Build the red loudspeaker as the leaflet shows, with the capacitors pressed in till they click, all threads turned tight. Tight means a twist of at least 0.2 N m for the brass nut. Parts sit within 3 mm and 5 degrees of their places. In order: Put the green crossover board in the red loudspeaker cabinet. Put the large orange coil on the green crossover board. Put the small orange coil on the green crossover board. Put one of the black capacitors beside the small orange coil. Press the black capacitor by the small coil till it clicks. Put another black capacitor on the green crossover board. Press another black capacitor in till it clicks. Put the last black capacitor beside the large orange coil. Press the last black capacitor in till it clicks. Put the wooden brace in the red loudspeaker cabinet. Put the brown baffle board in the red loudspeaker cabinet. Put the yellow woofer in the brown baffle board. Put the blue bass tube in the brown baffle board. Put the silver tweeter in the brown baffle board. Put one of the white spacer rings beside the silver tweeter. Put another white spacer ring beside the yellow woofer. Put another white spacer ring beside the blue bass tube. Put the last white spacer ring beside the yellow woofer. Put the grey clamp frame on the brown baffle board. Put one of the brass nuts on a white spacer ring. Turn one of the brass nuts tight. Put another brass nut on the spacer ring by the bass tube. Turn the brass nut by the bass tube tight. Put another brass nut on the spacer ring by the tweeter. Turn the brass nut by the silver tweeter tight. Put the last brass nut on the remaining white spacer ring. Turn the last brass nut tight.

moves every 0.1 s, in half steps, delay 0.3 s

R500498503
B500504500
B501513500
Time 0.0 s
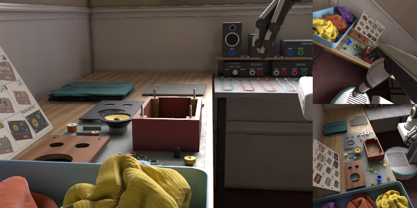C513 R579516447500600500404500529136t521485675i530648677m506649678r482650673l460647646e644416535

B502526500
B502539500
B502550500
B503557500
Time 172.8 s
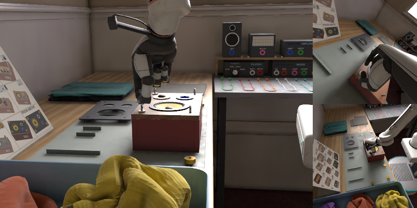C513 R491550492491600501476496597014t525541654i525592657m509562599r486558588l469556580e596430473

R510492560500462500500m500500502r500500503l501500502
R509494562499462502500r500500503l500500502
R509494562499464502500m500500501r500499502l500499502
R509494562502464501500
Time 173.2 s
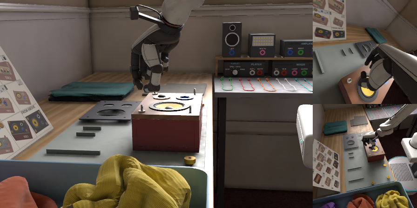C513 R493547505492600498449497586014t525541654i525592657m509562605r486558591l470557583e607428477

R510496554502466501500l501499501
R508494546499470502500
R506494539500476503500
R503494532500482503500
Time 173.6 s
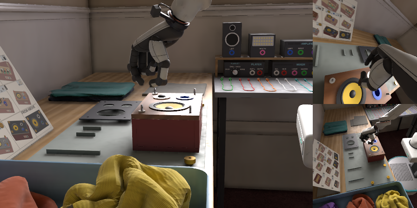C513 R495546518493600496427497569014t525541654i525591657m509562605r486557593l469555585e611427480

R504498528500484500500
R504498528500484500500
R505500526500484500500
R504500525502484501500
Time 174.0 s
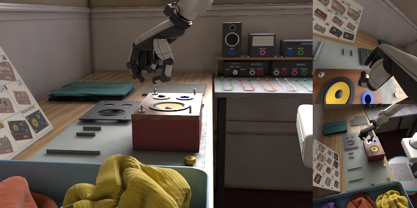C513 R495545526493600495417497556014t525541654i525591657m509562605r486557594l470555585e611427482

R504500525502484501500
R504500525499484502500
R506502529499482502500
R505504534500478500500
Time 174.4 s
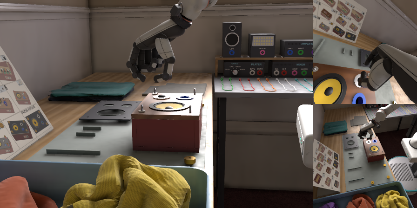C513 R496545532494600495411497546014t525541654i525591657m509562605r486557594l470555585e610427484

R505508541500474500500
R506512549499470502500
R507524555500466503500
R507536558500462503500
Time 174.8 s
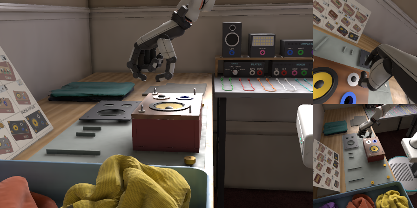C513 R497547539495600493405497531014t525541654i525591657m509562605r486557594l470555585e606429489

R506554552500466500500
R507570545500474500500
R505570526502482501500
R504558511
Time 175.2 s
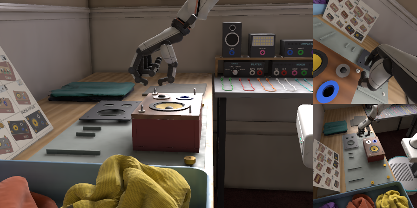C513 R498557552497600492400497502014t525541654i525591657m509562605r486557594l470555585e597434502

R503532502502498501500
R503512500
hold
hold
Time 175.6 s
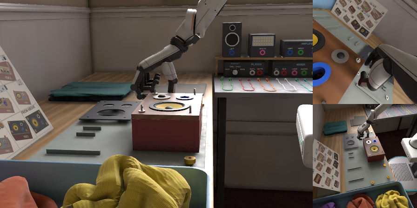C513 R499568555497600492400497496014t525541654i525591657m509562605r486557594l470555585e590440510

hold
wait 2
R501496498
hold
R501498498
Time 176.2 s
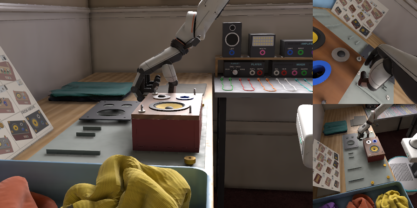C513 R499568555497600492400496496014t525541654i525591657m509562605r486557594l470555585e590440510

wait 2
R501516496
R500536493
R500550493
R499548494
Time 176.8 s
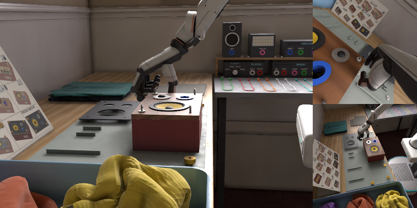C513 R499568555497600492400496496014t525541654i525591657m509562605r486557594l470555585e590440511

R501540496
R501530498
R503516500
hold
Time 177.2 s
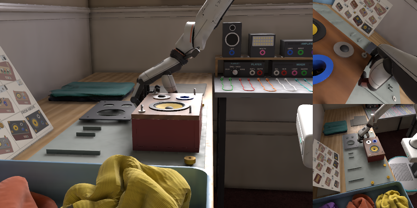C513 R498580553497600492400497496014t525541654i525591657m509562605r486557594l470555585e585444514

hold
hold
Rt499503500i500497500
Rt499505500i500495500
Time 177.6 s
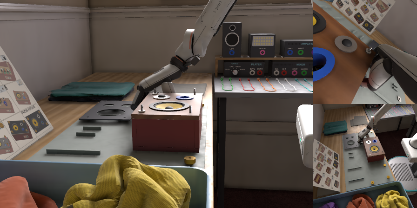C513 R498582554497600492400496496014t525541654i525591657m509562605r486557594l470555585e585445515

hold
Rt500503500i500495500
Rt501502500i501495500
Ri501495500
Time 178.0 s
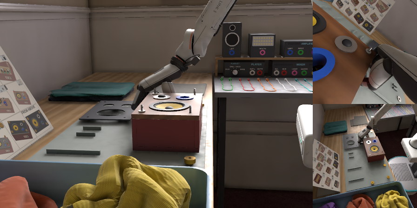C513 R498582554497600492400496496007t524546654i525587657m509562605r486557594l470555585e585445515

Rt500503500i501494500
Rt500503500i501495500
Rt499504500i500494500
Rt500500499i500499499
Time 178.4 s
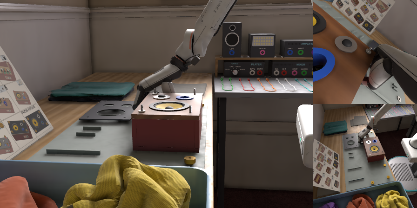C513 R498582554497600492400496496002t525548655i526581657m509562605r486557594l470555585e585445515

Rt500503498i500496497m500500498r500500499l500500498
Rt501506497i501494496m500499495r500500496l501500496
R501494498t501508497i501493496
R501470498m500500495r500500496l501501496
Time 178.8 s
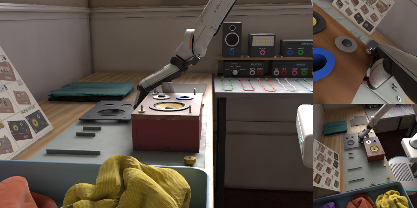C513 R498582554497600492400496496001t524548655i526580657m509562605r486557593l470555584e585445515

R501440498t501509496i501492496m500500495r500500496l501501496
R502414501r500500496
R502402501m500500496r500501496l500501497
R500398500m500500496r500501496l500501497
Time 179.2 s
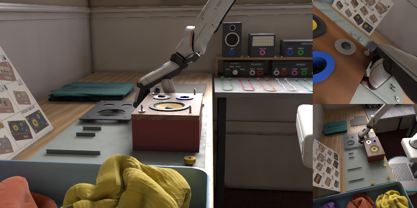C513 R498576553496600492400496496001t524548655i526580657m509562598r486557588l470556579e587442512

R501404498
R501422498m500500496r499501496l500501497
R507442498
R524468488m500501497r499502498l500501498
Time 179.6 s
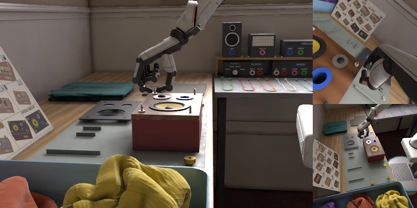C513 R498554554496600493400496496001t524548655i526580657m509562593r487557583l470557575e595435504

R548486476
R573498465m500502498r500502499l500501499
R588500458
R591500455498500499500
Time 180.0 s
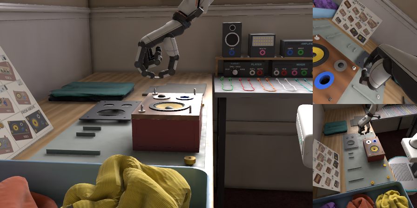C513 R503546551496600492400496496002t524548655i526580657m509562590r486559581l469559573e602432499

R585500456
R571502465
R551508475
R528520486
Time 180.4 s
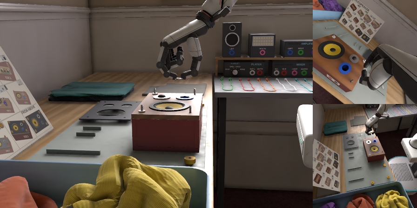C513 R524546541495600493400495497002t524548655i526580657m509564589r486560580l469559572e614427487

R510528493
R503522500
hold
hold
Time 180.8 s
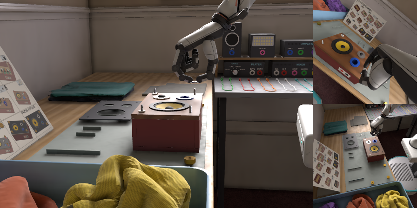C513 R530551538496600492400496496002t524548655i526580657m509564589r486560580l469559572e617427485

hold
hold
hold
hold
R500500500
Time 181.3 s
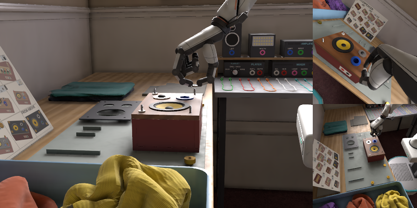C513 R529551539497600492400496496002t524548655i526580657m509564589r486560580l469559572e616427485

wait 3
R500502500t502513495i502489495m500500501r499501499
R500506500t502514494i502488494
R501506498
R503504500
hold
R500502500
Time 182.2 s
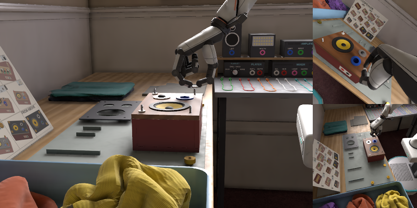C513 R529552539497600492400497496002t524549655i526580658m509564589r485561579l469559572e616427486

Ri503487493
R500498500
hold
hold
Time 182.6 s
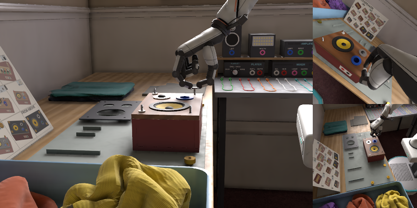C513 R530553539497600492400496496002t524549655i526580658m509564589r485561579l469559572e616427486

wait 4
R501500498
R501502498
hold
R500500500
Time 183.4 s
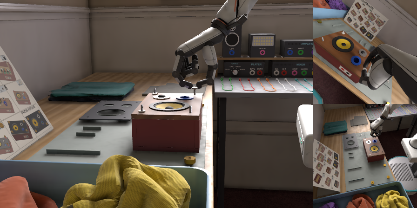C513 R529553539497600492400496496002t524549655i527580658m509564589r485561579l469559572e616427486

hold
hold
hold
hold
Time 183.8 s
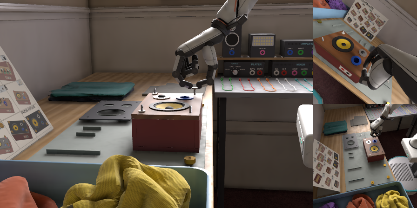C513 R529553539497600492400496496002t524549655i527580658m509564589r485561579l469559572e616427486

hold
hold
R503498500
hold
R501496498t503514493
R503498500
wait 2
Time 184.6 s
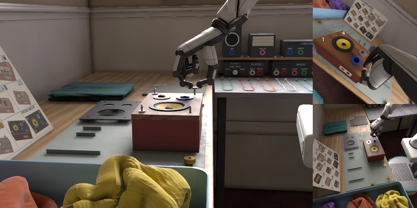C513 R530552538497600492400496496002t524549655i527580658m509564589r485561579l469559572e616427486

R501500498
R501502498
hold
R500502500
R500504500
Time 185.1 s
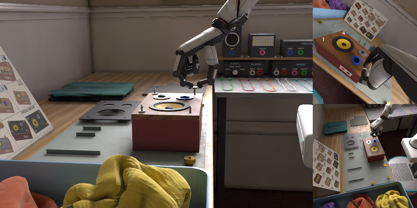C513 R530553538497600492400496496002t525549655i527580658m509564589r485561579l469559572e616427486

R500504500
R501506498
R501508498
R500510500
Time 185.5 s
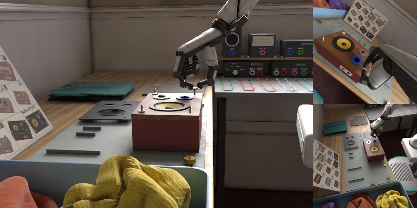C513 R530553538497600492400497496002t525549655i527580658m509564589r485561579l469559572e615427487

R500510500
R501510498
R503510500
hold
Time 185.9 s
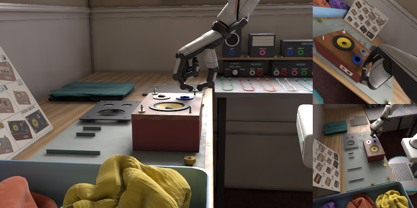C513 R530555538497600492400496496002t525549655i527580658m509564589r485561579l469559572e614427488

hold
hold
Rt502509496i501492496
R500498500t500502499i500498499
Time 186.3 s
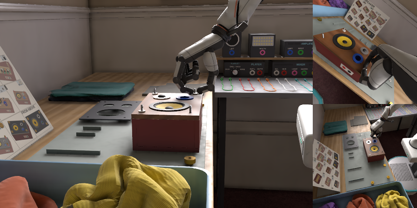C513 R530557538497600492400496496002t525549655i527580658m509564589r485561579l469559572e614427489

R500496500t500499500i500501500
Rt500498500i500502500
R501496498t500497500i500503500
R499492502t500495500i499507500m500499505r500499502l501498503
R492478514500506500500t499492500i498510499m500499508r500499505l500499505
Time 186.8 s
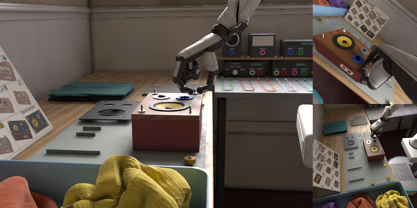C513 R530557538497600492400496496003t525548655i527581658m509564589r485561579l469559572e614427488

R482464531500514500500t500495500m500500508r501496507l501497508
R468466553500524500500t500498500m500500508r500498508
R456476572500534500500t500501500i499501500m499499507r500500505l500500504
R452488582500538500500m499499506r500501505l501500502
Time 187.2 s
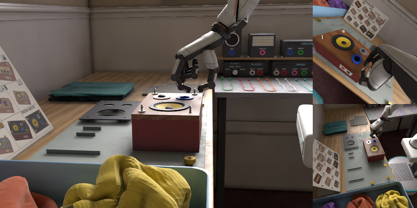C513 R529553541496600492400496499013t524542655i526589657m509563596r485559583l469558576e615427488

R452494582502538501500r500500503l501499503
R455500578502538501500m500500502r500500503l501499503
R457502575503540500500r500499502
R460504575504540501500
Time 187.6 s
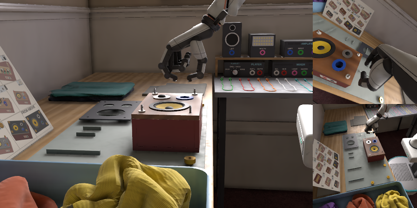C513 R519549557495600492403497524014t524542655i525592657m508562604r486558591l469556582e609429494

R463506570504538501500
R471508563503536502500
R477508555503532502500
R482508544504528501500
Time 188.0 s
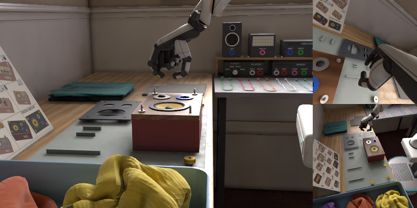C513 R509550573493600493414498551014t524542655i524592657m509562605r486557593l469556584e602432501

R486506539503528500500
R489506534503526500500
R493508532503524500500
R497508528503524500500
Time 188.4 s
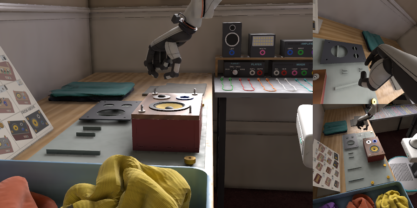C513 R504552586491599495431497572014t524542655i524592657m509562605r486557593l470556584e597435505

R500508527503524500500
R503510527503526500500
R507512528503528500500
R514516525503532500500
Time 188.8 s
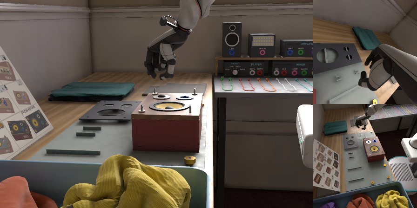C513 R502554592490599497443497582014t524542655i524592657m509562605r486557593l470556584e593437507

R521518523503534500500
R523524517503532500500
R523530509501526498500
R516540505501516498500
